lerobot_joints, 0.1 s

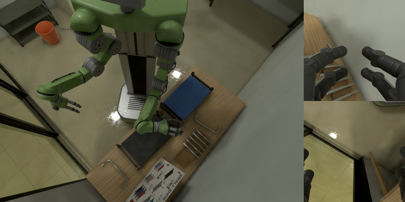R joints 33 -38 94 60 109 160 -14, 370 -387 239, 0 0 -100, 0 100 0, 126, tips 18 -74 147, 18 74 147, -18 74 147, -18 -74 147. L joints -14 -15 40 74 -24 -147 -89, 407 354 248, -13 98 -16, 78 20 60, 20, tips 18 18 146, 18 -18 146, -18 -18 147, -18 19 147. Torso joints 713. Base. Camera 647 164 1303, -35 -1 -94, -12 99 3
{"right_j1.pos": 33.2, "right_j2.pos": -37.8, "right_j3.pos": 94.5, "right_j4.pos": 60.3, "right_j5.pos": 109.4, "right_j6.pos": 160.0, "right_j7.pos": -13.8, "right_grip.pos": 100, "right_thumb_x.pos": 18.4, "right_thumb_y.pos": -73.8, "right_thumb_z.pos": 146.7, "right_index_x.pos": 18.4, "right_index_y.pos": 73.7, "right_index_z.pos": 146.7, "right_middle_x.pos": -18.4, "right_middle_y.pos": 73.7, "right_middle_z.pos": 146.7, "right_ring_x.pos": -18.4, "right_ring_y.pos": -73.7, "right_ring_z.pos": 146.7, "left_j1.pos": -14.0, "left_j2.pos": -14.8, "left_j3.pos": 39.8, "left_j4.pos": 73.6, "left_j5.pos": -23.8, "left_j6.pos": -147.0, "left_j7.pos": -88.9, "left_grip.pos": 16, "left_thumb_x.pos": 18.3, "left_thumb_y.pos": 17.9, "left_thumb_z.pos": 146.4, "left_index_x.pos": 18.4, "left_index_y.pos": -18.4, "left_index_z.pos": 146.5, "left_middle_x.pos": -18.4, "left_middle_y.pos": -17.7, "left_middle_z.pos": 146.5, "left_ring_x.pos": -18.4, "left_ring_y.pos": 18.5, "left_ring_z.pos": 146.6, "t1.pos": 713.5, "forward.pos": 0.0, "left.pos": 0.0, "turn_left.pos": 0.0}

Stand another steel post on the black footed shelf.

{"right_j1.pos": 33.2, "right_j2.pos": -37.8, "right_j3.pos": 94.5, "right_j4.pos": 60.3, "right_j5.pos": 109.4, "right_j6.pos": 160.0, "right_j7.pos": -13.8, "right_grip.pos": 100, "right_thumb_x.pos": 18.4, "right_thumb_y.pos": -73.8, "right_thumb_z.pos": 146.7, "right_index_x.pos": 18.4, "right_index_y.pos": 73.6, "right_index_z.pos": 146.7, "right_middle_x.pos": -18.4, "right_middle_y.pos": 73.6, "right_middle_z.pos": 146.7, "right_ring_x.pos": -18.4, "right_ring_y.pos": -73.6, "right_ring_z.pos": 146.7, "left_j1.pos": -11.9, "left_j2.pos": -12.7, "left_j3.pos": 39.6, "left_j4.pos": 74.2, "left_j5.pos": -21.2, "left_j6.pos": -147.7, "left_j7.pos": -80.8, "left_grip.pos": 16, "left_thumb_x.pos": 18.3, "left_thumb_y.pos": 17.9, "left_thumb_z.pos": 146.4, "left_index_x.pos": 18.4, "left_index_y.pos": -17.9, "left_index_z.pos": 146.5, "left_middle_x.pos": -18.4, "left_middle_y.pos": -18.4, "left_middle_z.pos": 146.5, "left_ring_x.pos": -18.4, "left_ring_y.pos": 18.7, "left_ring_z.pos": 146.5, "t1.pos": 713.5, "forward.pos": -0.2, "left.pos": 0.1, "turn_left.pos": 0.0}
